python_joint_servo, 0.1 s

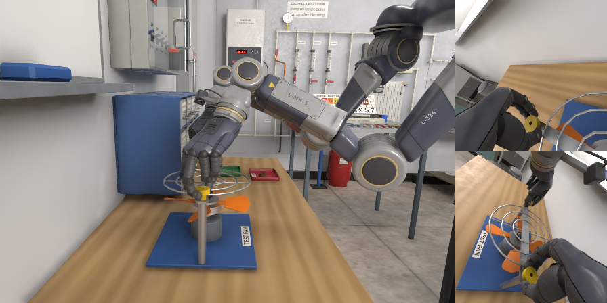R joints -15 48 29 70 15 -103 -71, 572 -114 163, 0 0 -100, 38 92 0, 19, tips 15 30 124, 23 63 125, 7 66 125, -10 40 62, -21 40 56. L joints -33 42 17 76 -46 -98 56, 573 121 163, 0 0 -100, -62 -78 0, 19, tips 17 -31 124, 24 -64 125, 6 -66 125, -9 -40 61, -21 -39 55. Torso joints 537. Base. Camera 522 693 359, 1 -98 -21, -100 -1 2
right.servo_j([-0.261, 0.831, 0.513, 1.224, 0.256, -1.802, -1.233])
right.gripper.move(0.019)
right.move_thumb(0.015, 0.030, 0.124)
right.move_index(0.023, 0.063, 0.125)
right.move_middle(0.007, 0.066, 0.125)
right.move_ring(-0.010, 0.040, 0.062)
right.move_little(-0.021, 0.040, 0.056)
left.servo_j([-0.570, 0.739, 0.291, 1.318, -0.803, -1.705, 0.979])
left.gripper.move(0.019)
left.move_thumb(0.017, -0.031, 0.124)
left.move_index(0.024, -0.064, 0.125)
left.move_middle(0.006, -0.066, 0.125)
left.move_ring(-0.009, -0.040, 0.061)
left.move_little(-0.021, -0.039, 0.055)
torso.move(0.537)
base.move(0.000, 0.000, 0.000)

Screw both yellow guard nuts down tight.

right.servo_j([-0.431, 0.707, 0.589, 1.468, 0.073, -1.605, -0.767])
right.gripper.move(0.004)
right.move_thumb(0.018, 0.056, 0.115)
right.move_index(0.021, 0.052, 0.122)
right.move_middle(0.006, 0.053, 0.120)
right.move_ring(-0.010, 0.040, 0.059)
right.move_little(-0.021, 0.040, 0.055)
left.servo_j([-0.499, 0.614, 0.284, 1.523, -0.510, -1.540, 0.464])
left.gripper.move(0.004)
left.move_thumb(0.018, -0.054, 0.114)
left.move_index(0.022, -0.051, 0.121)
left.move_middle(0.006, -0.053, 0.120)
left.move_ring(-0.009, -0.040, 0.059)
left.move_little(-0.021, -0.039, 0.054)
